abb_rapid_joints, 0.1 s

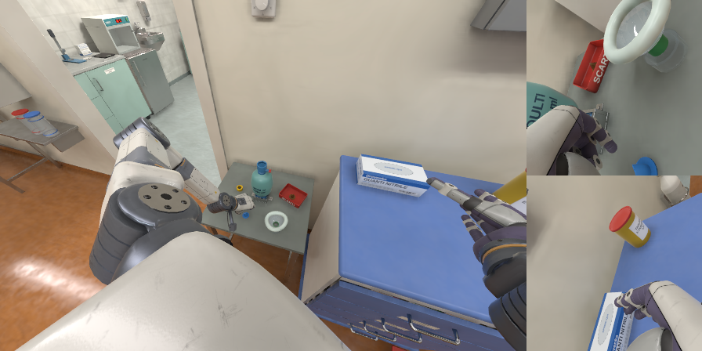R joints 96 43 -93 142 -156 86 11, 499 -47 1275, 64 75 -19, 68 -66 -33, 96, tips 15 -12 123, 21 106 124, 4 106 125, -13 107 122, -28 104 102. L joints 48 76 -116 101 -36 -31 103, 355 450 773, 10 28 -96, -94 34 0, 29, tips 15 -16 125, 15 -77 125, 6 -43 74, -10 -40 66, -21 -39 60. Torso joints 820. Base. Head 46 48. Camera 105 57 1530, 46 49 -74, 72 -69 0
T_ROB_R: MoveAbsJ [95.8,42.7,-92.9,142.5,-156.3,86.5,10.8], vmax, fine, tool0;
T_ROB_R: g_MoveTo 96.0;
T_ROB_R: Set_thumb [14.9,-12.0,123.1];
T_ROB_R: Set_index [21.1,105.6,124.2];
T_ROB_R: Set_middle [3.9,106.3,125.3];
T_ROB_R: Set_ring [-12.5,106.7,121.6];
T_ROB_R: Set_little [-28.1,104.4,102.2];
T_ROB_L: MoveAbsJ [48.0,76.1,-116.3,100.6,-36.1,-31.2,102.8], vmax, fine, tool0;
T_ROB_L: g_MoveTo 29.2;
T_ROB_L: Set_thumb [14.7,-16.2,124.8];
T_ROB_L: Set_index [14.7,-77.3,125.1];
T_ROB_L: Set_middle [6.3,-43.3,73.9];
T_ROB_L: Set_ring [-9.8,-40.4,65.9];
T_ROB_L: Set_little [-21.1,-39.4,59.8];
Set_torso [820.0];
Set_base [0.0,0.0,0.0];
Set_head [46.4,47.7];

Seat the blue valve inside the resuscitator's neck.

T_ROB_R: MoveAbsJ [95.8,42.7,-92.9,142.4,-156.3,86.5,10.8], vmax, fine, tool0;
T_ROB_L: MoveAbsJ [45.1,72.9,-115.3,96.4,-38.9,-31.5,106.6], vmax, fine, tool0;
T_ROB_L: g_MoveTo 20.8;
T_ROB_L: Set_thumb [14.7,-22.1,123.8];
T_ROB_L: Set_index [14.7,-72.4,125.1];
T_ROB_L: Set_middle [6.3,-43.3,74.1];
T_ROB_L: Set_little [-21.7,-39.1,59.1];
Set_base [0.1,-0.2,0.0];
Set_head [46.3,47.5];
